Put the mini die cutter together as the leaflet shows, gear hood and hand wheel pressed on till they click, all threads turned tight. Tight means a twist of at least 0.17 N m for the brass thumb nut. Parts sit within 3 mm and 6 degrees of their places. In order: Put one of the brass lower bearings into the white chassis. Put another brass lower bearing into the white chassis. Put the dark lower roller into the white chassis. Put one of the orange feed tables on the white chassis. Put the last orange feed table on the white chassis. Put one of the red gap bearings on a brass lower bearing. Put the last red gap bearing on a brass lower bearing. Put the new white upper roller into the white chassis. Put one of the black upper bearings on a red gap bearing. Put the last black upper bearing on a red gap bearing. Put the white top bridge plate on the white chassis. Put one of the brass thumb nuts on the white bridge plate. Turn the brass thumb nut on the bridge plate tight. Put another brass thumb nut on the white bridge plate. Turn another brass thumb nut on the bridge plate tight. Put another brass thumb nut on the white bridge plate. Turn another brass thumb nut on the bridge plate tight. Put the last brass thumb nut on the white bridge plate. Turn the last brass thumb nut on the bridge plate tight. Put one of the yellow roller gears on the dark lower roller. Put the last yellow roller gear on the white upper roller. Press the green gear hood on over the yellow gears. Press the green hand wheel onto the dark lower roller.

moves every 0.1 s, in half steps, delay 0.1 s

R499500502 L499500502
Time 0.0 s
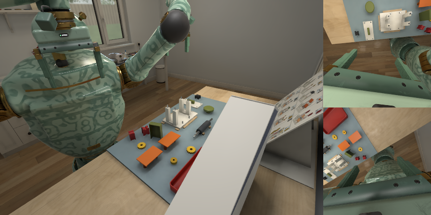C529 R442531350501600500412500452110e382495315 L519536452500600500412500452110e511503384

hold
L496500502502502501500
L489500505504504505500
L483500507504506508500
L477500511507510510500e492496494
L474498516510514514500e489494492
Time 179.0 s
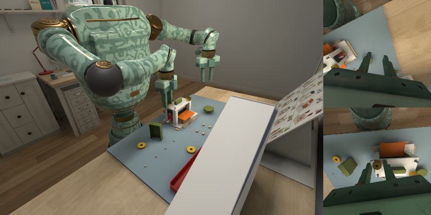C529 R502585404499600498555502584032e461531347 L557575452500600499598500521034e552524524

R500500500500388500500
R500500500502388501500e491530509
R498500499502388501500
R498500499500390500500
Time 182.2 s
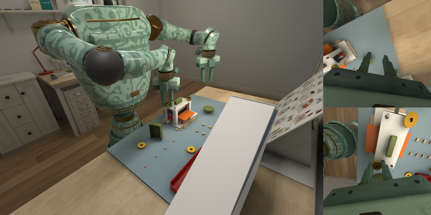C529 R502585405500600499591499459023e464520345 L558575452500600499598500521034e552525524

R496500499500608500500
R496500499500608500500
R496500499500608500500e505476503
R496500499500608500500
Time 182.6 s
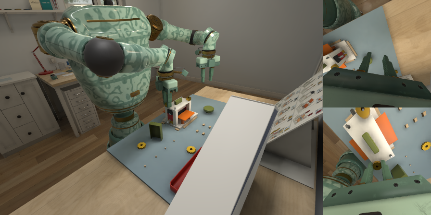C529 R502585404500600499536499407023e465515345 L558575452500600499598500521034e552525524

R496500499500608500500
R494500501498608499500
R494500501500608500500e509476509
R494500501500608500500
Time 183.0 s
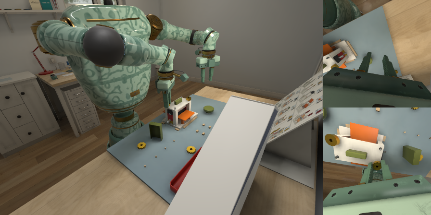C529 R502585404500600498459499409023e466509346 L558575452500600499598500521034e552524524

R494502501499608502500
R494502501500602500500e505478506
R496502502500566500500
hold
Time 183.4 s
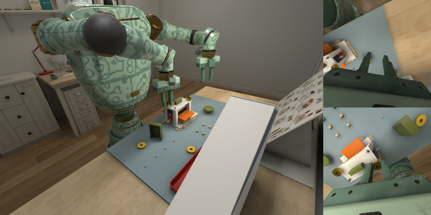C529 R502585404500600498407500462023e467504348 L558575452500600499598500521034e552524524

hold
hold
R496502502500500500510
R496502502500500500509
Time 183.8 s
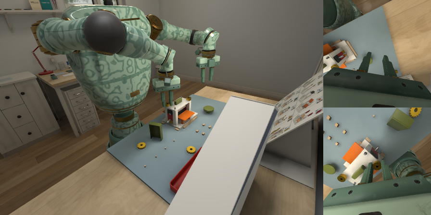C529 R502585404500600498404500473023e468503348 L558575452500600499598500521034e552525524

R497500500
hold
R500498500500474500500
R500498500500432503500
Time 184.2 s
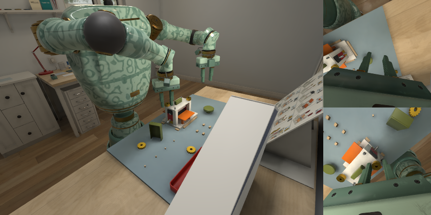C529 R502585404500600498404500473032e468503348 L558575452500600499598500521034e552525524

R500498500500402503500
R499500502500390500500
R499500502500388500500e491534491
R497500500500388500500
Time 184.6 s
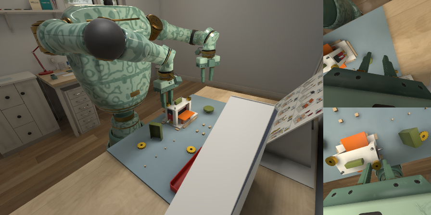C529 R502585404500600498436499423032e467507347 L558575452500600499598500521034e552525524

R500498500500388500500
R500500500500388500500
R500500500500388500500
R500500500500390500500e492532497
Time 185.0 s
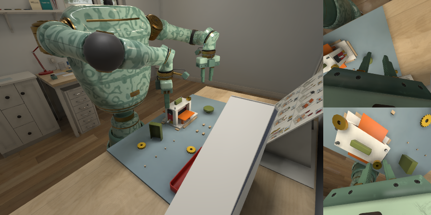C529 R502585404500600498512498401032e465513346 L558575452500600499598500521034e552524524

R500498500500388500500
R500500500499388502500
R500500500499388502500
R499500502500390500500e492530501
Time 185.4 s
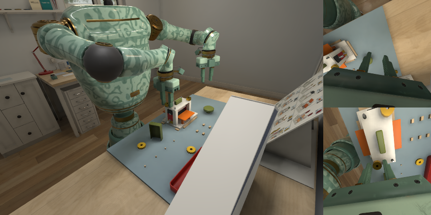C529 R502585404500600498580499440032e464519345 L558575451500600499598500521034e552525524

R498498499500390500500
R498498499500388500500
R500500500500388500500e493530503
R499500502500388500500
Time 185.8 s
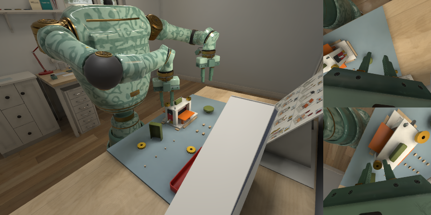C529 R502585404500600498599500516032e462524346 L557575452500600499598500521034e552524524

R499500502500388500500
R500498500500388500500
R500498500500390500500e491530506
R500500500500390500500
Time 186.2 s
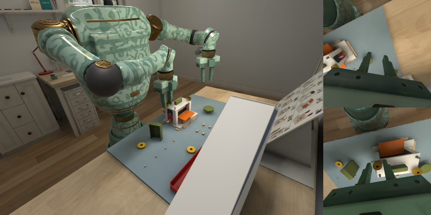C529 R502585404500600499557501582032e461530346 L558575452501600499598500521034e552525524

R500500500500388500500
R500500500500388500500
R499500502500388500500e490530510
R500498500500388500500
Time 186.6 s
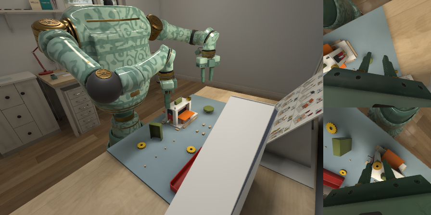C529 R502585404500600499480501598032e459536348 L558575452500600499598500521034e552525524

R500498500500412500500
R500500500500456500500
hold
hold
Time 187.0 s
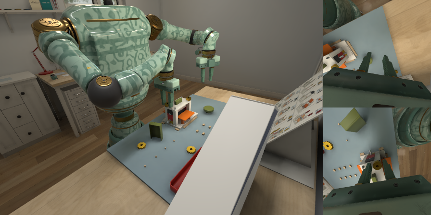C529 R502585404500600499428501570032e458540349 L558575452500600499598500521034e552524524

hold
R497498500500500500468
hold
hold
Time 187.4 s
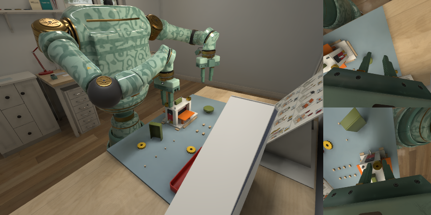C529 R502585404499600499428500570023e458540349 L558575452500600499598500521034e552524524

hold
R500500500500524500500
R500500500500566500500e503488495
R500500500498600499500
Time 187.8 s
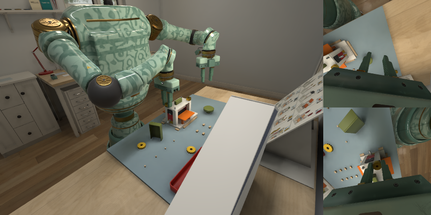C529 R502585404499600499437501578023e458539349 L557575452500600499598500521034e552524524

R500500500498610499500
R498500499500612500500e506476492
R498500499500612500500
R498500499498612499500
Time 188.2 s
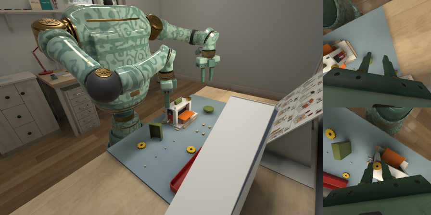C529 R502585404500600499511501599023e459534347 L558575452500600499598500521034e552524524

R498500499498612499500e509474494
R498500499498610499500
R497500500500610500500
R497500500500612500500
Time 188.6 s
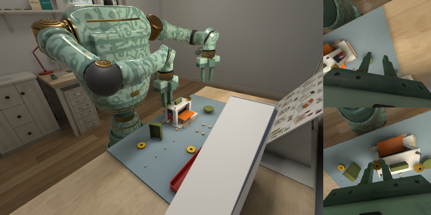C529 R502585404500600499579501561023e461529346 L558575452500600499598500521034e552525524

R497500500500612500500e507476497
R497500500500612500500
R497500500500612500500
R497500500500612500500e507476500
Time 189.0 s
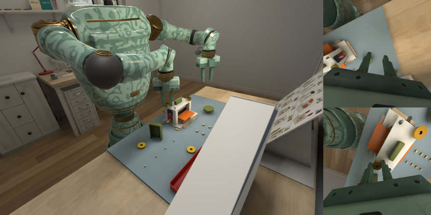C529 R502585404500600499599500485023e463523345 L558575452500600499598500521034e552525524

R497500500498612499500
R497500500498612499500
R497500500500610500500
R497500500500610500500e506478502
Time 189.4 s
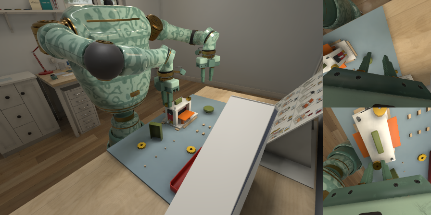C529 R502585404500600498558499418023e464517345 L558575452500600499598500521034e552525524

R497500500500612500500
R497500500500612500500
R497500500500612500500
R494502501500612500500e505476506
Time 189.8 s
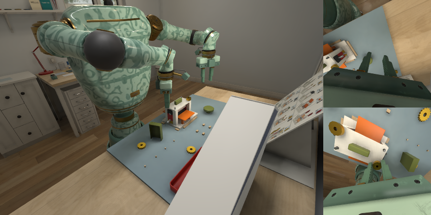C529 R502585404500600499481499402023e466512346 L558575452500600499598500521034e552525524

R494502501498612499500
R494502501498612499500
R496502502500610500500
R496502502500586500500e505484506
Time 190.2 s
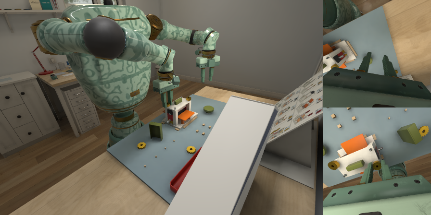C529 R502585404500600498422499438023e467506347 L558575452500600499598500521034e552524524

R496502502500544500500
hold
hold
R496502502500500500510
